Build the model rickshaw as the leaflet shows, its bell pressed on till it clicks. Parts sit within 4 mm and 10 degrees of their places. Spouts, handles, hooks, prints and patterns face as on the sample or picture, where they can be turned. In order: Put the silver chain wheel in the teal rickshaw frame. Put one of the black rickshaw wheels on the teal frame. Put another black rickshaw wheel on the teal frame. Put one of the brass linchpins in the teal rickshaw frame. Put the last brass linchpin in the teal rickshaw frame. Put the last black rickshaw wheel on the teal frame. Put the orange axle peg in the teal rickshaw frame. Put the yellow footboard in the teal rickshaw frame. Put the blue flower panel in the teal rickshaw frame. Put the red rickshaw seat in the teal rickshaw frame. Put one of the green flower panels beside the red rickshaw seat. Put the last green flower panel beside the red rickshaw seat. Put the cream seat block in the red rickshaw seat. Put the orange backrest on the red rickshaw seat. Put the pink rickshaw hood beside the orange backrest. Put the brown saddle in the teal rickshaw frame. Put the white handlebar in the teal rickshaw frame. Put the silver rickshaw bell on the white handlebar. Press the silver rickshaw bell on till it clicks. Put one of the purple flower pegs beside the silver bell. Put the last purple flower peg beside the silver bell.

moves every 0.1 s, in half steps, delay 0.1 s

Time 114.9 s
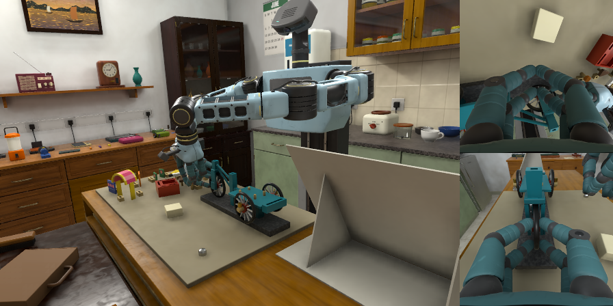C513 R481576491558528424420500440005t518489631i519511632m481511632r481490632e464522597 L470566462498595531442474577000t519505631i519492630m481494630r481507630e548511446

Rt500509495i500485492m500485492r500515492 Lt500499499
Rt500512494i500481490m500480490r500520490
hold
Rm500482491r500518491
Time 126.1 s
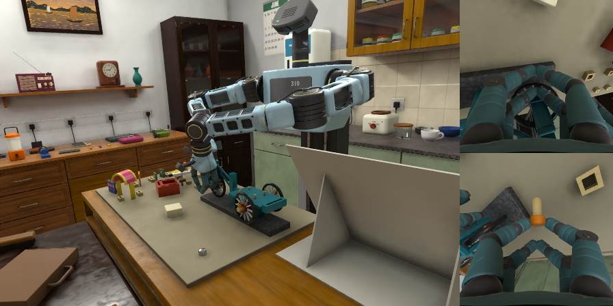C513 R483579508512593465490536593016t518486630i519518631m481506630r481496631e464517602 L477578477499595531441474577000t519506630i519492630m481494630r481507630e552516442

R563508467506472572500
R562508465510472573500
R563506469514472573500
R566504475518474570500e519510319 Li500504499
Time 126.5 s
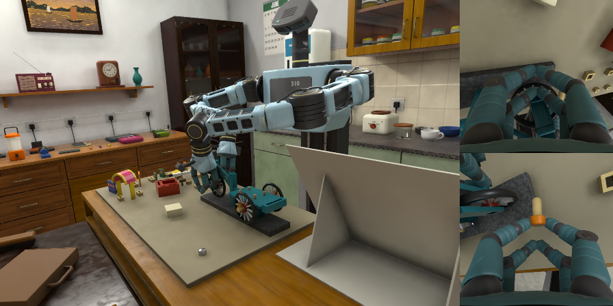C513 R492581503480592467463524590016t518486630i519518631m481506630r481495631e461522584 L477578477499595531442474577000t519506630i519492630m481494630r481507630e552516442

R562504475521476565500e535488314
R552504473522480561500e548468319
R529504472520484549500e549456356
R509502472515490534500e539454400
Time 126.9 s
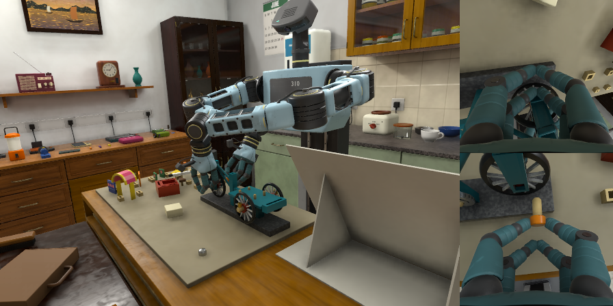C513 R501582499451583472446497584016t518486631i519518631m481506630r481495631e465522555 L477578477499595531442474577000t519506630i519493631m481494630r481507630e552516442

R496500480510494518500e521464449
Re510480478
hold
hold
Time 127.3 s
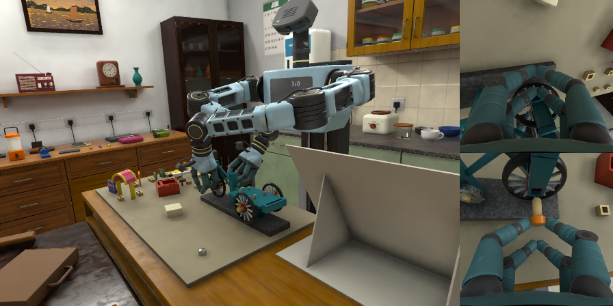C513 R501582495440576475444483581016t518486631i519518631m481506630r481495631e470516543 L477578477499595531442474577000t519506630i519493631m481494630r481507630e552516442

R502498500500500500500
hold
hold
hold
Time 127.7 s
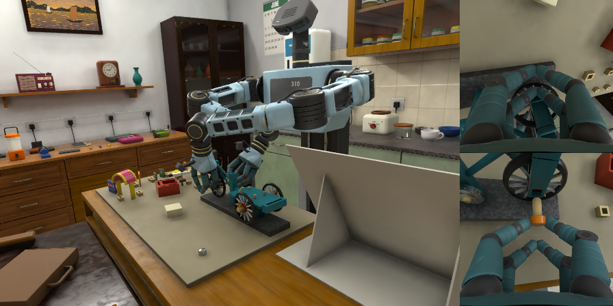C513 R501582495440576475444482581016t518486631i519518631m481506630r481495631e471515542 L477578477498595531442474577000t519506630i519493631m481494630r481507630e552516442

hold
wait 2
R500500500t500512495i500479491m500482490r500518489
R498500498498500502500e499486496 Li500503498
R495498497e502478491
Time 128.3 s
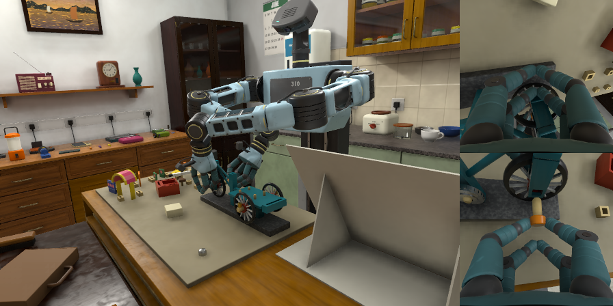C513 R501582495440576475444483581015t518486630i519518631m481506630r481496631e471515542 L477578477498595531442474577000t519506630i519493631m481494630r481507630e552516442

R495496497e500472492
R493498495498500502500e501478494
R493498493
R491498494
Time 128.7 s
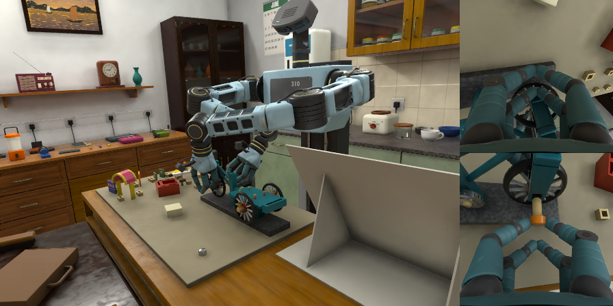C513 R500582494439575474444483581015t518486630i519518631m481506630r481496630e471512541 L477578477499595531442474577000t519506630i519493630m481494630r481507630e552516442

R491498494
R491498494
R490500492
R488500490
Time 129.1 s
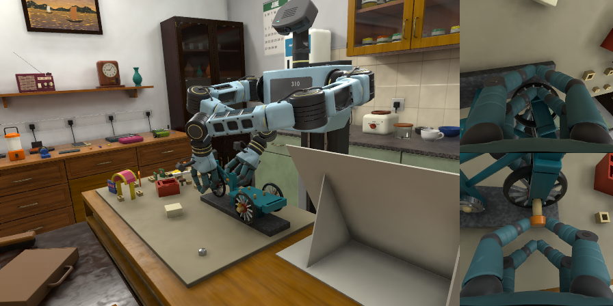C513 R499581493439575474444482581015t518487630i519518631m481506630r481496630e471511541 L477578477498595531442474577000t519506630i519493630m481494630r481507630e552516442

R488500490
R488500490
R488498490
R488498490
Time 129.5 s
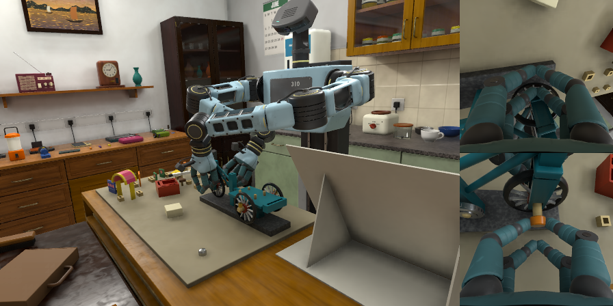C513 R497582492439575474444483581015t518487630i519518631m481506630r481496630e470510542 L477578477498595531441474577000t519506630i519493630m481494630r481507630e552516442

R488498490
R488500490
R488500490
R488500490
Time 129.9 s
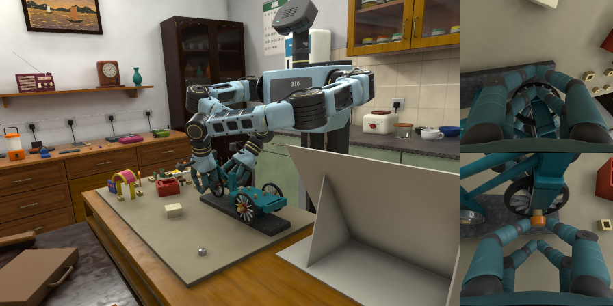C513 R495582490439575474444483581015t518487630i519518631m481506630r481496630e470510542 L477578477498595531441474577000t519506630i519493630m481494630r481507630e552516442

R488498490
R491498494
R493498495
R502498502 L502498502
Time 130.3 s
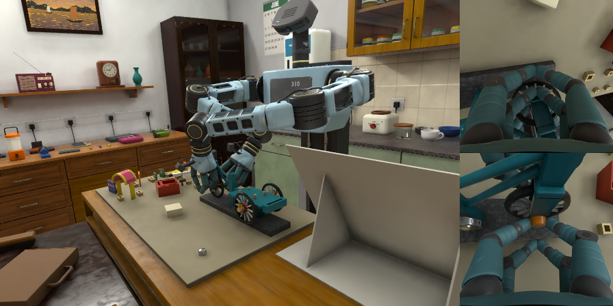C513 R493581489439575474444482581015t518487630i519518631m481506630r481496630e470509543 L477578477498595531441474577000t519506630i519493630m481494630r481507630e552516442

R502500502
hold
hold
hold
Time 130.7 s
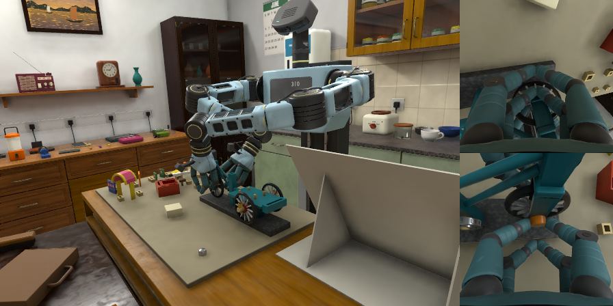C513 R494581489439575474444483581015t518487630i519518631m481506630r481496630e470509543 L477578477498595531441474577000t519506630i519493630m481494630r481507630e552516442

hold
Rt501511496i499480491m500483491r500518490
Rt500505498i500490496m500492496r500509496
Rt500499500i500501500m500501500r500499500
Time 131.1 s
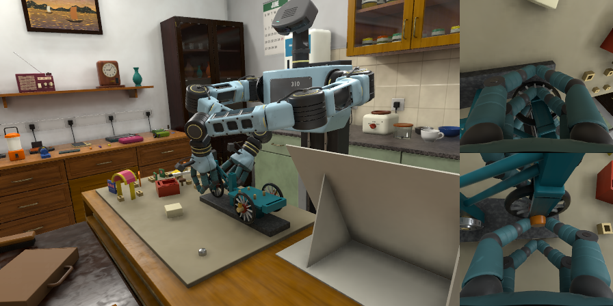C513 R494581489439575474444483581015t518487630i519518631m481506630r481496631e470509543 L477578477498595531442474577000t519506630i519493630m481494630r481507630e552516442

Rt500498500i500502500m500502500r500498500
Rt500496500i500504500m500504500r500496500
Rt500490500i500509500m500514500r500484500
Rt500490500i500509500m500514500
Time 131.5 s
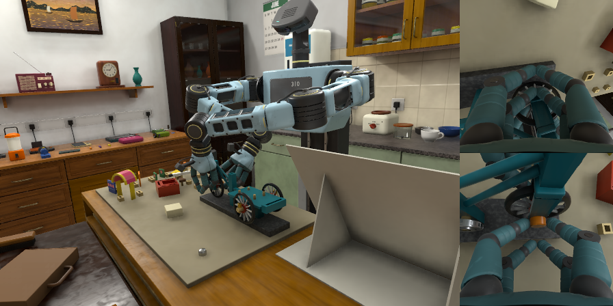C513 R493582489439575474444483581022t518483630i519521631m481510631r481492631e470510543 L477578477498595531442474577000t519506630i519493630m481494630r481507630e552516442

Rt500496500i500503500r500487500
Ri500497500
hold
hold
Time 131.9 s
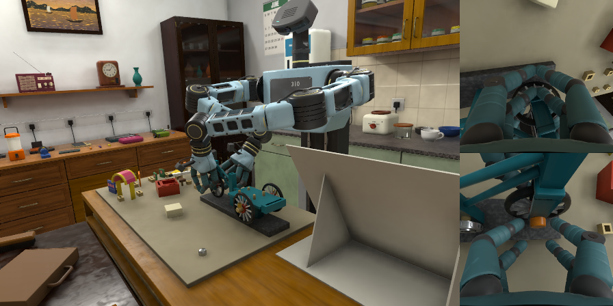C513 R493582489439575474444483581033t518477631i519526631m481522631r481478631e470510543 L477578477498595531442474577000t519506630i519493630m481494630r481507630e552516442

hold
hold
hold
hold
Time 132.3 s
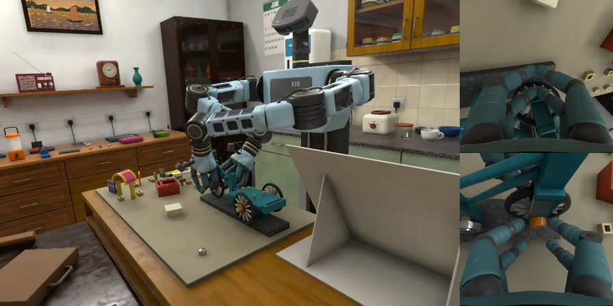C513 R493582489439575474444483581030t518477631i519523631m481523631r481477631e470510543 L477578477498595531442474577000t519506630i519493630m481494630r481507630e552516442

R517490513 L493482493
R530480529502500498500t500493500i500506500m500507500r500493500 L487462486500498500500t500499500i500503499m500502499r500498499
R528474558507498493500t500485500i500514500m500515500r500486500 L497444474497484496500t500513504i500488504m500488504r500512504
R508476584514498487500 L514434469496468491500t500537506i500460506m500460506r500538506
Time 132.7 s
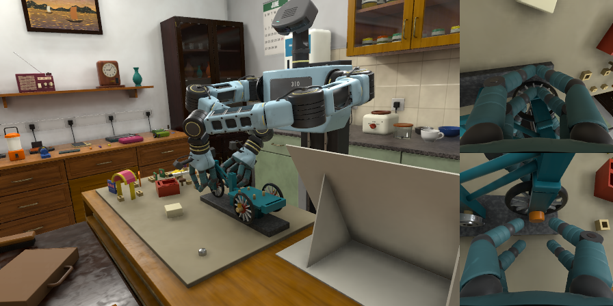C513 R496580492440576475444483581036t518474631i519526631m481526631r481474631e470509543 L476575475499595531441474576000t519506631i519492630m481494630r481508630e551515442

R479486598522498477500t500492500 L537428462493450487500t500556501i500446502m500442501r500552502
R451498601529498472500m500504500 L557426456493438483500i500451497m500450497r500549497
R426508598532498467500 L574424451492428481500t500528494
R407510598534498465500 L587420446492420479500
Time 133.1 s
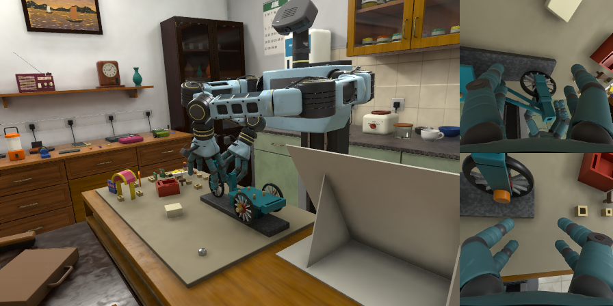C513 R492578507450585483440480578058t518463631i519537631m481537631r481464631e463506555 L481564469497596527421481558102t519560634i519441634m481442634r481558634e556509437

R401506599530498466500 L599416446492412479500i500495498m500491496r500505498
R403500607526498468500 L605412445490408482500
R411496615523496471500 L605412443490406482500m500498499
R418492622521496473500 L604412439493406483500
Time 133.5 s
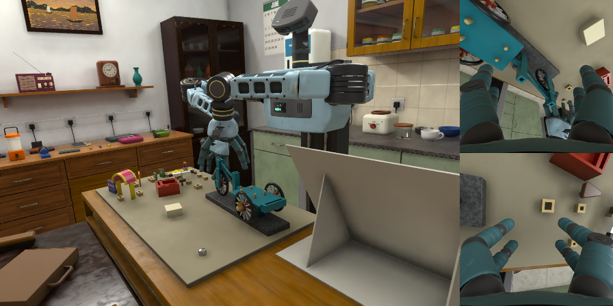C513 R477580523467594497435479573058t518463631i519537631m481537631r481463631e459502583 L496550460495598520401491515111t519567631i519433631m481433631r481566631e570501427

R429488628522496475500 L602412439493404483500t500499500i500501500m500501500
R439484634522498475500 L602412439493406485500
R454480640520498476500 L601414441493408487500m500501500e593460488
R467478645520498476500 L597418444494412489500e591462494
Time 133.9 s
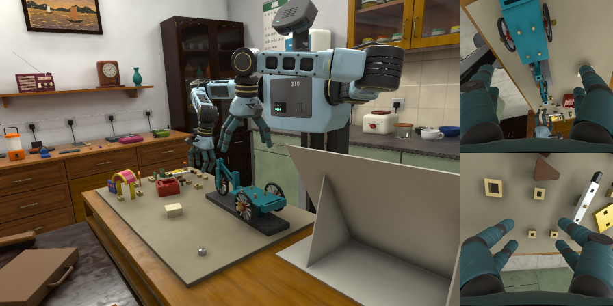C513 R465578544481598507431482570058t518463631i519537631m481537631r481463631e467503610 L512536450493599513407499463111t519566631i519434631m481434631r481566631e587494421

R482478646520496476500 L588426450494420491500
R495478648521496473500 L577436456495430493500
R507476647523496473500 L562446463497444495500
R513476646523496471500e594538565 L549458472497456496500
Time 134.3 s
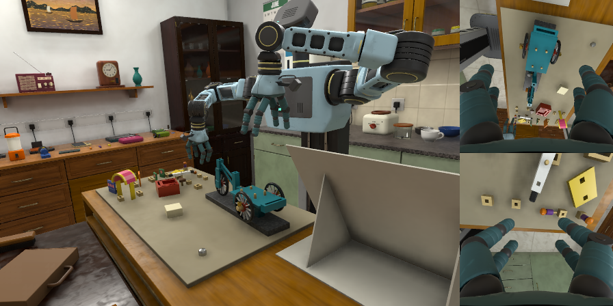C513 R463574567495599516427486567058t518463631i519537631m481537631r481463631e482508630 L526525442493599507432500427111t519566631i519434631m481434631r481566631e601489421

R500480645524496469500e574522546 L531472482498472498500
R479484641524496467500e548506527 L518486490
R462488638524496467500e523486514
R453488632524496467500e505478505
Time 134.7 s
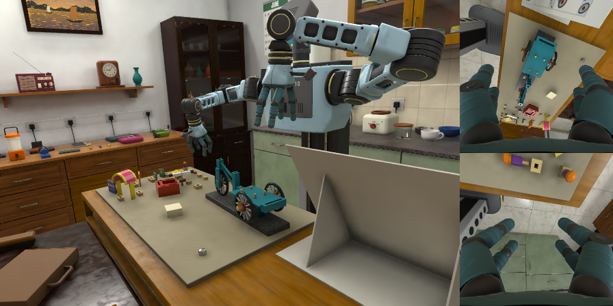C513 R462571590512596527423491564058t518463631i519537631m481537631r481463631e496512639 L531520439492600505444500417111t519566631i519434631m481434631r481566631e606488421

R454490619520498469500e491474498
R459490604519498474500
R468492586516498478500
R474494566513498483500e482482493 L502500502500498500500
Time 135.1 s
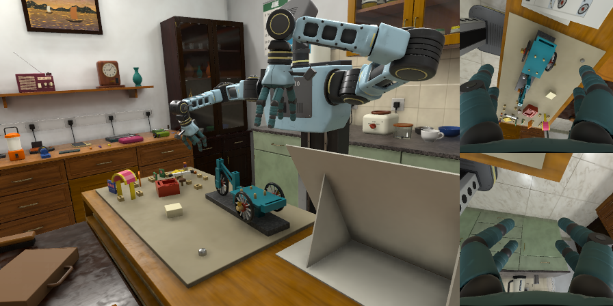C513 R455570609527589536422499562058t518463631i519537631m481537631r481463631e497509640 L531520439493600505444500417111t519566631i519434631m481434631r481566631e607488421

R482494542
R492496522 L502500500
R498498509504498499500
hold
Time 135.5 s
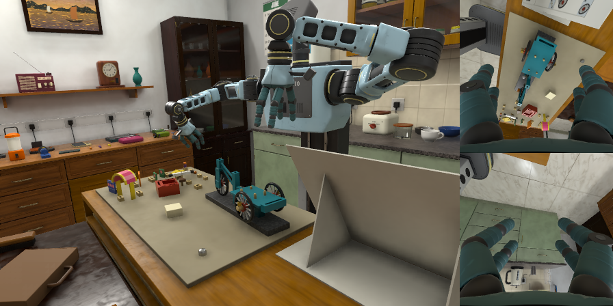C513 R452570616532586540421501562058t518463631i519537631m481537631r481463631e495507639 L531520439493600505445500417111t519566631i519434631m481434631r481566631e606488421

hold
R502498500
hold
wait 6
B499500504
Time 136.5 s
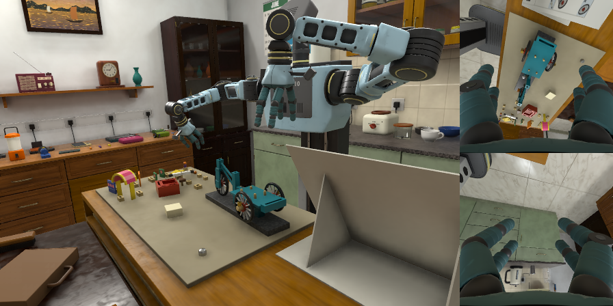C513 R452569616532586541421500561058t518463631i519537631m481537631r481463631e494507639 L531520439493600505445500417111t519566631i519434631m481434631r481566631e606488421

B498498515
B495496531
L504498501 B493494547
B491493559
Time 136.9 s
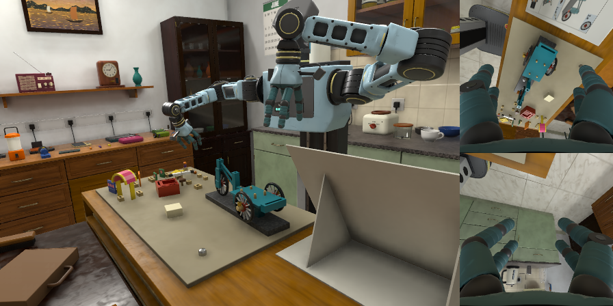C513 R448570610529585543417500556058t518463631i519537631m481537631r481463631e491507637 L538521437493600504450500413111t519566631i519434631m481434631r481566631e612488424

B489492566
B489492569
B489492568
B490492562
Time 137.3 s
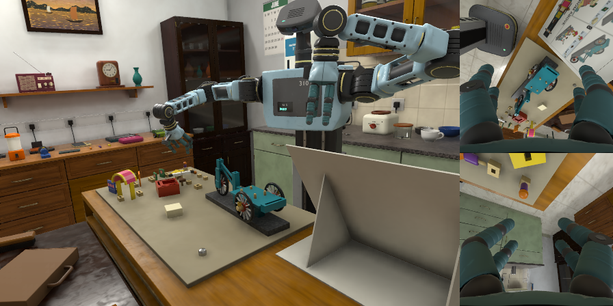C513 R439569589520586548408500539058t518463631i519537631m481537631r481463631e476507624 L561520437492600502468500405111t519566631i519434631m481434631r481566631e636488437

B492493552
B494495539
B497497523
hold
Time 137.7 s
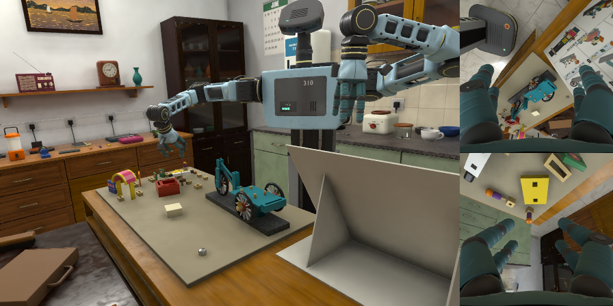C513 R435570572513585550403500525058t518463631i519537631m481537631r481463631e465507611 L577520440492600501482500402111t519566631i519434631m481434631r481566631e653488452

hold
hold
hold
hold
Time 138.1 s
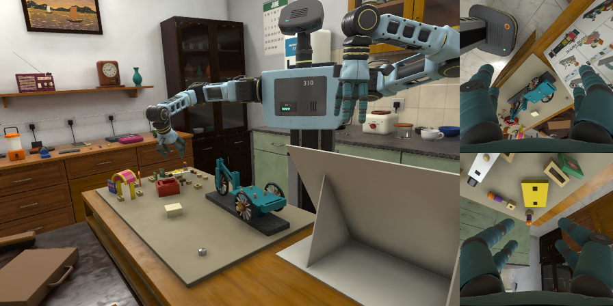C513 R435570572513585550403500525058t518463631i519537631m481537631r481463631e464507609 L577520440492600501482500402111t519566631i519434631m481434631r481566631e654488454

R502502502 L502502502
R502514502e500514498 L502514502e498514500
R502528500e500530498 L502530500e498530500
R502538500e500542500 L502540502e500542500
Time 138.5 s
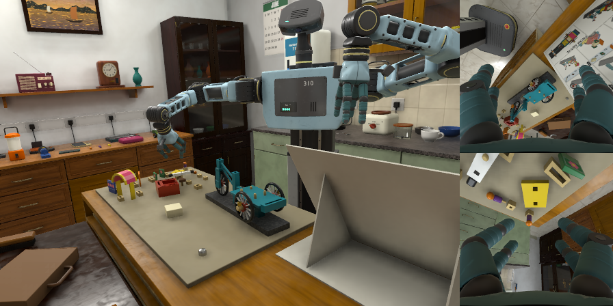C513 R435571572513586550403500525058t518463631i519537631m481537631r481463631e464507609 L577522440492600501482500402111t519566631i519434631m481434631r481566631e654488454

R502536502e500540500 L502536502e500540498
R502524502e500526502 L502524502
hold
hold
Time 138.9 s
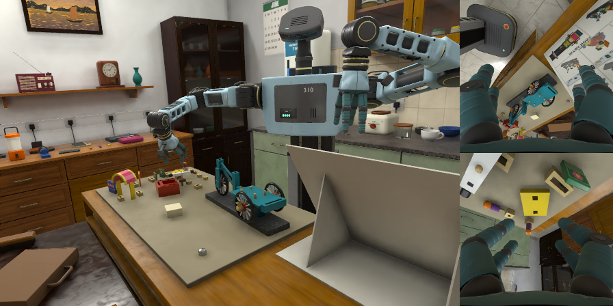C513 R435576572513586550403500525058t518463631i519537631m481537631r481463631e464513609 L577527440492600501482500402111t519566631i519434631m481434631r481566631e654494454

hold
hold
R516508511500502500500
R531518522500504500500
R541524531500506500500e520490527
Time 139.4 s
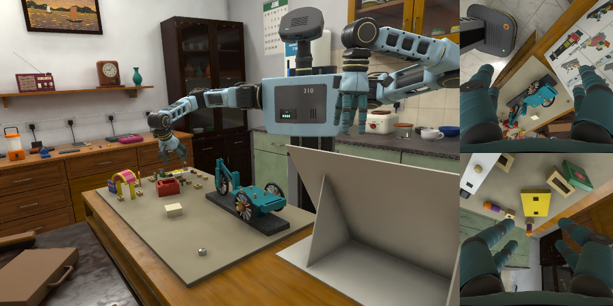C513 R436577572513585550403500525058t518463631i519537631m481537631r481463631e465513610 L577527440492600501482500402111t519566631i519434631m481434631r481566631e654495454

R541524531498508500500e522488526
R531516522e516490519
Re508496511
hold
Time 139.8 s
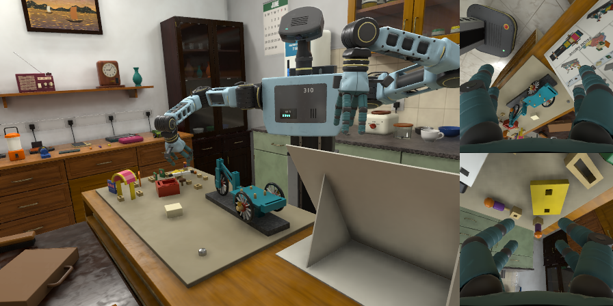C513 R441581577515586549404500528058t518463631i519537631m481537631r481463631e468512614 L577527440492600501482500402111t519566631i519434631m481434631r481566631e654495454

R502500502500500500500
L502498502
hold
R502496502499508506500
R502494502495522515500
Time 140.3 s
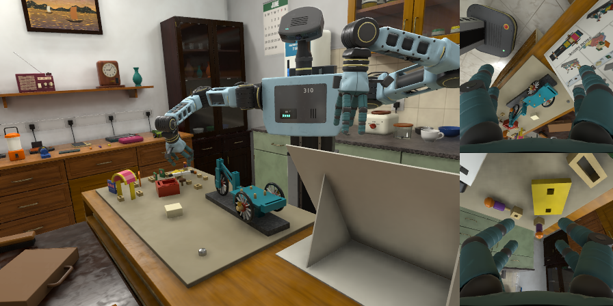C513 R442581577515586549404500529058t518463631i519537631m481537631r481463631e469512614 L577527440492600501482500402111t519566631i519434631m481434631r481566631e654495454

R502490502491536524500
R500488502485548529500
R501486504482558532500
R501484504480566534500
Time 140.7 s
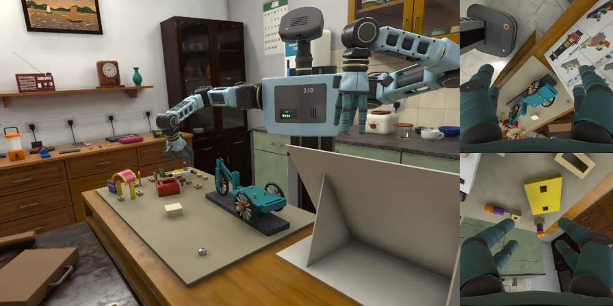C513 R442580577513589543410492544058t518463631i519537631m481537631r481463631e471512617 L577527440492600501482500402111t519566631i519434631m481434631r481566631e654495454

R501484504480572534500e548508535
R501484504478574533500e552514539
R499484504477576529500e549518533
R499484504474576525500e553520532
